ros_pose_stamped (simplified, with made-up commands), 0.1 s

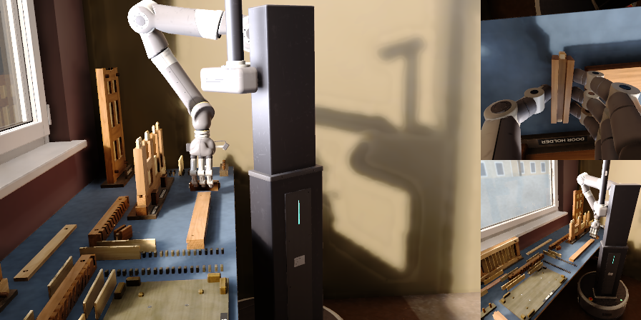R 283 104 60, -2 2 -100, -77 64 3, 25, tips 0 -25 175, 30 23 178, 0 23 178, -30 24 178. Base. Camera -1325 980 529, 82 -53 -21, -55 -83 -4
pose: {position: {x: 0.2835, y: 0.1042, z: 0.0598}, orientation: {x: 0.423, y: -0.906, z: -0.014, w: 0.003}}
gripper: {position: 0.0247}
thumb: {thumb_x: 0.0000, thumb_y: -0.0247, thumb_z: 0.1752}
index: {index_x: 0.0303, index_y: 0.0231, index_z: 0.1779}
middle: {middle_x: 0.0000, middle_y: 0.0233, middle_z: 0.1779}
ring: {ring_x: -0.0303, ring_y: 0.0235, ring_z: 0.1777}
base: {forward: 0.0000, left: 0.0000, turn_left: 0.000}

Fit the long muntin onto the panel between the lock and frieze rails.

pose: {position: {x: 0.3024, y: 0.0947, z: 0.0967}, orientation: {x: 0.395, y: -0.919, z: 0.008, w: -0.006}}
gripper: {position: 0.0097}
thumb: {thumb_x: 0.0000, thumb_y: -0.0098, thumb_z: 0.1694}
index: {index_x: 0.0303, index_y: 0.0146, index_z: 0.1756}
middle: {middle_x: 0.0000, middle_y: 0.0138, middle_z: 0.1749}
ring: {ring_x: -0.0303, ring_y: 0.0152, ring_z: 0.1755}
